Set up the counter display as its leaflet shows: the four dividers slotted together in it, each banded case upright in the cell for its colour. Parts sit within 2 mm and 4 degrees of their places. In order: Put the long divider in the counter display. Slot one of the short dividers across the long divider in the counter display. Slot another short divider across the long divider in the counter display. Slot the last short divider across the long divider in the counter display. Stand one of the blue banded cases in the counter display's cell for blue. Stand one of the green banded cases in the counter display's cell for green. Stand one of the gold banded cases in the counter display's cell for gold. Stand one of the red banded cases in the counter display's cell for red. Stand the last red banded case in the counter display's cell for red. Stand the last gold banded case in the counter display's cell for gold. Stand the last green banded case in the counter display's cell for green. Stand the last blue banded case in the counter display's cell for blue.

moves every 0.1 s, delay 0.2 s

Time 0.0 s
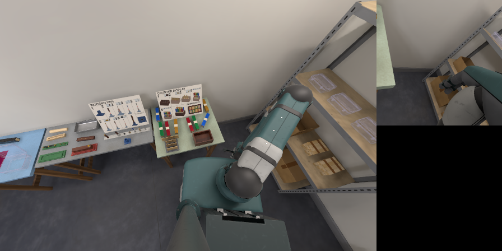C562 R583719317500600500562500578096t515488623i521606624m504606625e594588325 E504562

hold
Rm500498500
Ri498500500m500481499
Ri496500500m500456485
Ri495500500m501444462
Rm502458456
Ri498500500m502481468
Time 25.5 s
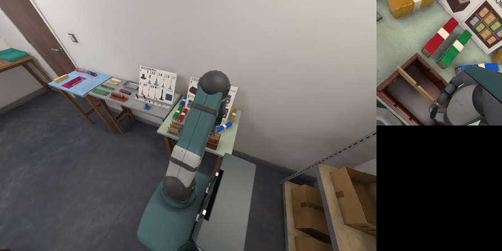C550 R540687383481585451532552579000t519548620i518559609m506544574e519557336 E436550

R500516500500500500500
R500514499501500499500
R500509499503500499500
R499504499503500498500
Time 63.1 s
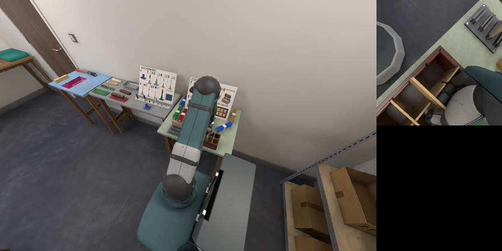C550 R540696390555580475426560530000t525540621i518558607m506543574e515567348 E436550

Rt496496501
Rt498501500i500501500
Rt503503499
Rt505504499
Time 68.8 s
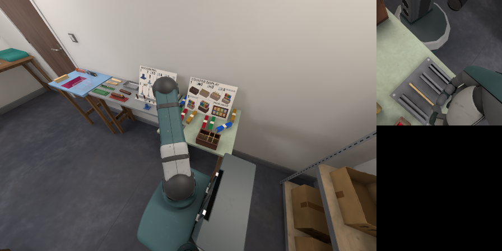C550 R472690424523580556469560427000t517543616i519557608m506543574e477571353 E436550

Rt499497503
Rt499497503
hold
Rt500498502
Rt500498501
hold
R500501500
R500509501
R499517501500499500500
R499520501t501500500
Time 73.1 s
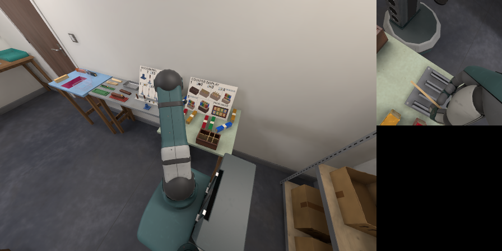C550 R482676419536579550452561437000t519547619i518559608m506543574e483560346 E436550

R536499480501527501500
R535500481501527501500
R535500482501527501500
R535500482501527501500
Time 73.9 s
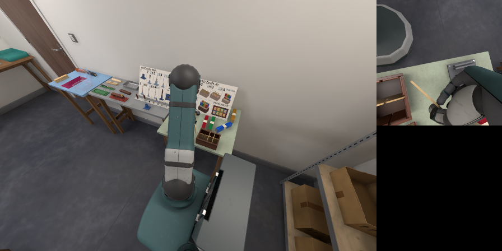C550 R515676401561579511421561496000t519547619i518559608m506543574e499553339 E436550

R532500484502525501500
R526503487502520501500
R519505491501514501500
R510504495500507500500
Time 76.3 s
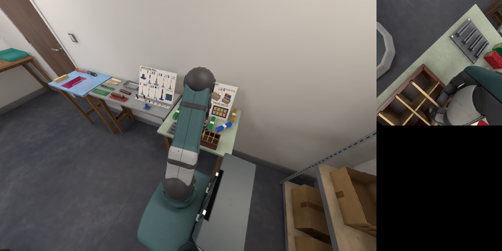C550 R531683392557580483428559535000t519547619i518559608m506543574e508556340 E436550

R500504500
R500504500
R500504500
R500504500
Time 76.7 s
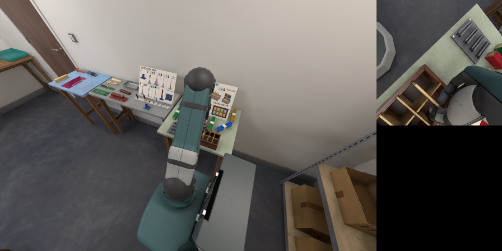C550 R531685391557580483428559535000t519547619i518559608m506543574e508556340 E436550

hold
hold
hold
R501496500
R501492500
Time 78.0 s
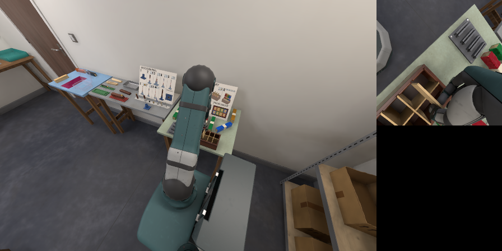C550 R531682391559580488429558539000t519547619i518559608m506543574e507553337 E436550

R500500500
hold
hold
R499499501500499500500
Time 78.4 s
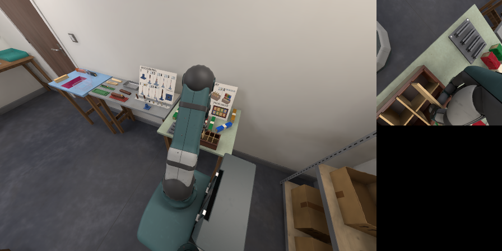C550 R531682391559580488429558539000t519547619i518559608m506543574e507553337 E436550

R499499501499498500500
R499499501499498500500
hold
hold
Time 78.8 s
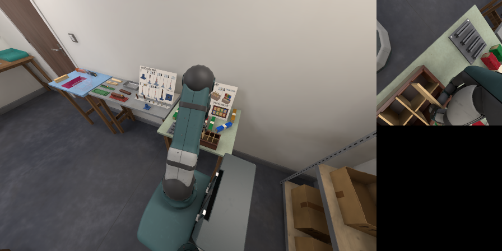C550 R531682391559580489428558538000t519547619i518559608m506543574e507553337 E436550

hold
R499502500
R499505500
R499506500
R500506499
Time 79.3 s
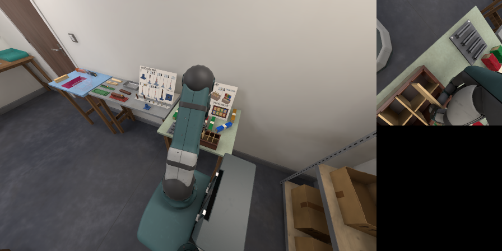C550 R530682391559580489428559537000t519547619i518559608m506543574e507553338 E436550

R500506499
R500506500
R499504499
R499502498
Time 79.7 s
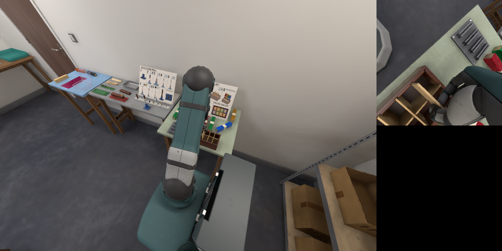C550 R530685391559580489428559537000t519547619i518559608m506543574e507555339 E436550

R499502498
R500502499
R500503500
R500504500
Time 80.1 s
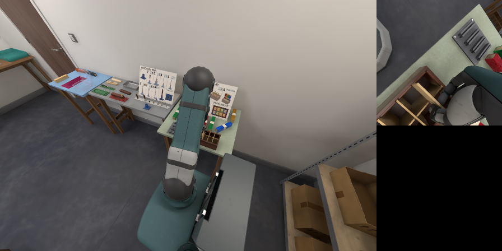C550 R530686391559580489428559537000t519547619i518559608m506543574e507555340 E436550

R500504500
R500503500
R500502500
hold
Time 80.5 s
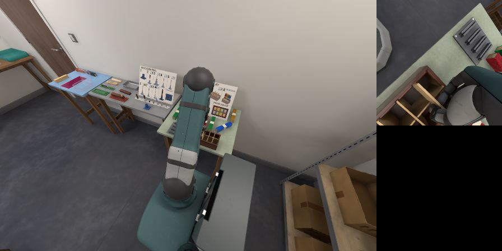C550 R530688391559580489428559537000t519547619i518559608m506543574e507556340 E436550

hold
R500501499
R500502500499499500500
R501502500498499500500
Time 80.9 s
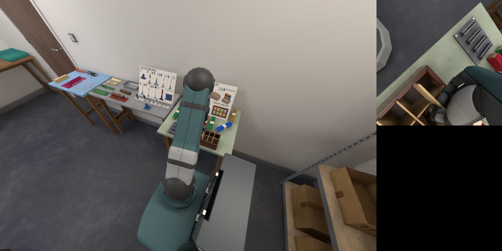C550 R530688391559580489428559537000t519547619i518559608m506543574e507556341 E436550

R501501500498500501500
R501501500
R501501500498500500500
R502501500
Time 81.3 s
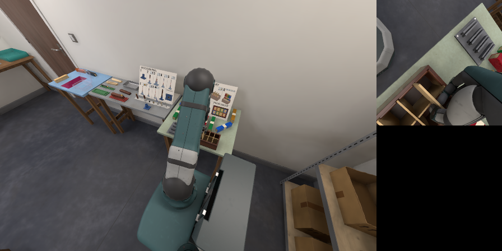C550 R531689391559580487427559535000t519547619i518559608m506543574e508557341 E436550

R502501500498500500500
R501501500498500501500
R501502500
R501504500499500500500
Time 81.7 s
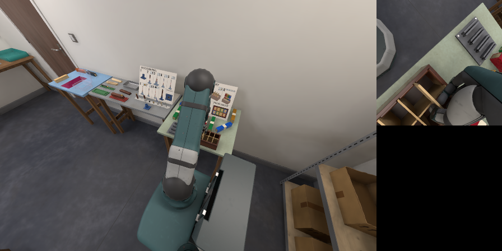C550 R531689391558580485427559534000t519547619i518560608m506543574e508558342 E436550

R501506500
hold
R501502500
hold
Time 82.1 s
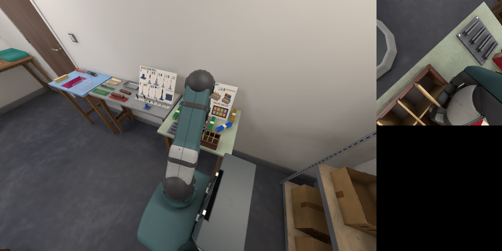C550 R531691391558580484427559533000t519547619i518560608m506543574e509560343 E436550

hold
Rt500495502i500499500
Rt499496501
hold
Rt500496501
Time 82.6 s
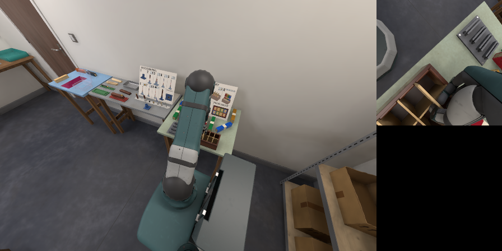C550 R531691391558580484427559533000t519547620i518560608m506543574e509560344 E436550

Rt500496501i500501500
Rt500495501
Rt501496501
hold
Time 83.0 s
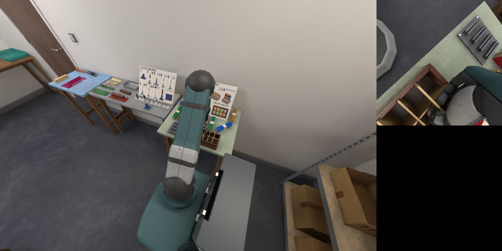C550 R531691391558580484427559533000t519541621i518559608m506543574e509560344 E436550

Rt502499500
hold
Rt501500500
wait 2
R500493500
R500482500
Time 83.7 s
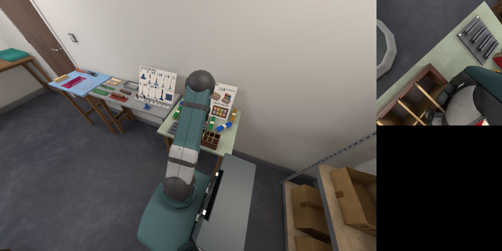C550 R531691391558580484427559533000t520538622i518560608m506543574e509560344 E436550

R500471500
R500465500t499500500
R500468500
R500475500i500499500
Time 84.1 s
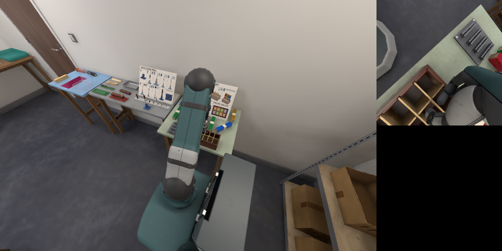C550 R531685391558580485427559533000t520538622i518560608m506543574e508556340 E436550

R500485500
hold
R501499500
hold
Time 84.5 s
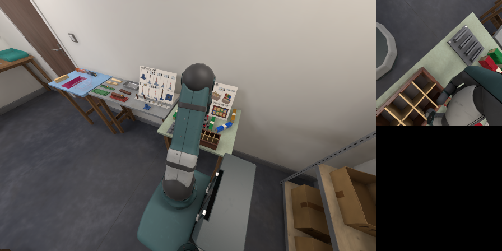C550 R531674391558580485427559533000t520538622i518559608m506543574e506550334 E436550

hold
Rt500498501i500502503m500500501
Rt498487504i498512512m499501513
Rt497469505i499528517m498512534
Rt496457501i504537513m498541547
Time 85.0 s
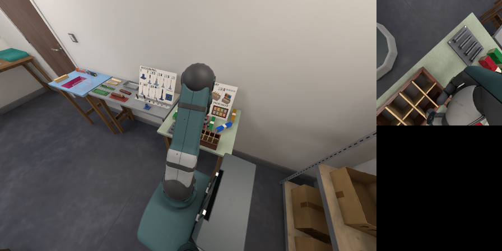C550 R531674391558580484427559533000t520538622i518560609m506543574e506550334 E436550

Rt497462497i504532504m499555536
Ri506516499m502550517
Ri504508498m502528502
Rm502512500
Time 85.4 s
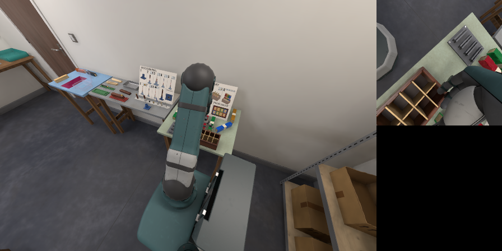C550 R531674391558580484427559533074t516498626i520598626m504577623e506550334 E436550

hold
R499501502t500510501i500493501m500493500
R496504512501503500500t500517502i500485501m500488500
R492508525503508500500t500516501i500486501m500488500
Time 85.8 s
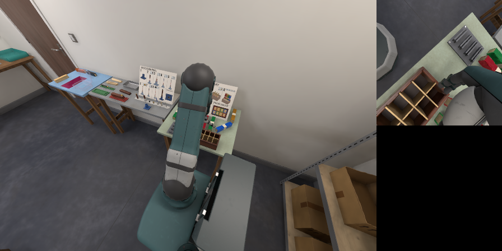C550 R531674391558580484427559533096t515488623i524606624m506606625e506551334 E436550

R489512539506512500500t500513500i500489500m500488500
R486515548508515501500t500512500i500489500m500488500
R484517554508517502500t500506500i500489500m500488500
R483517556509518502500t500506500i500495500m500495500
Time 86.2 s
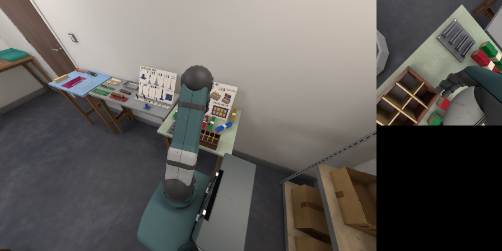C550 R529677400556581482430558543070t515505624i524590626m506592625e505555340 E436550

R483517557510519503500t500504500i500495500m500495500
R482517557510519504500m500496500
R482518557510520505500m500497500
R483518556510519505500m500498500
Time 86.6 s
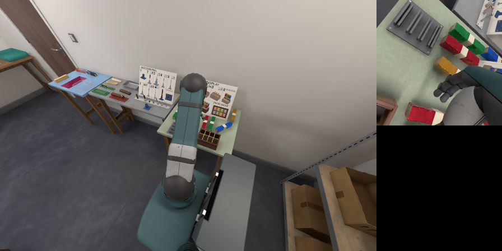C550 R521685425547586478445548568051t515514624i524580626m506581625e503571354 E436550

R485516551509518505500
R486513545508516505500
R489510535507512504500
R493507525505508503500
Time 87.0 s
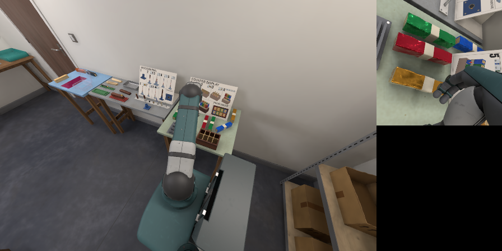C550 R514692447534591477462536586047t515515624i524578626m506578625e501589362 E436550

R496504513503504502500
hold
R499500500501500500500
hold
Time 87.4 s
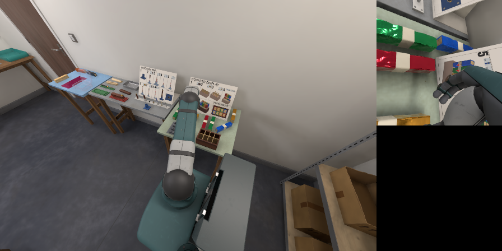C550 R512695456528594479470530591047t515515624i524578626m506578625e500595364 E436550

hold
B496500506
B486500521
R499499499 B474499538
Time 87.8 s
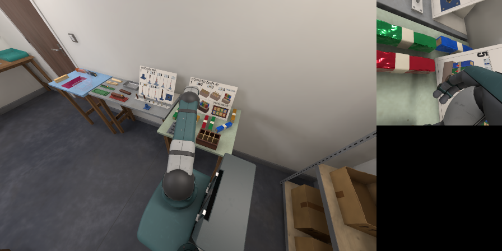C550 R511695456528594479470529591047t515515624i524578626m506578625e500595364 E436550

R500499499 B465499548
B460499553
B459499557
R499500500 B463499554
